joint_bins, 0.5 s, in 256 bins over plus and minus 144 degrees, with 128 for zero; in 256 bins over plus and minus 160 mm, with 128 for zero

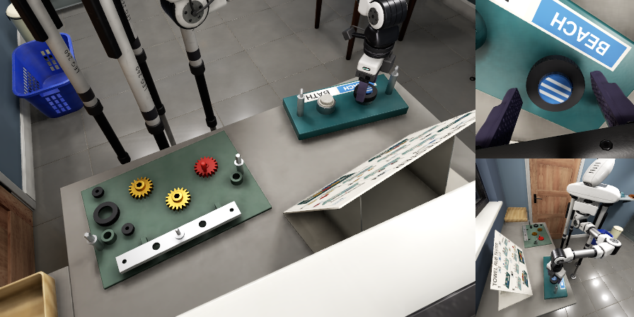R joints -54 95 89 101 85 91 143, 749 29 895, 0 1 -100, 19 98 1, 74. Torso joints 604. Camera 770 -746 1580, -31 51 -80, 91 39 -10

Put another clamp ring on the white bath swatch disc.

129 134 121 131 120 133 118 172 128
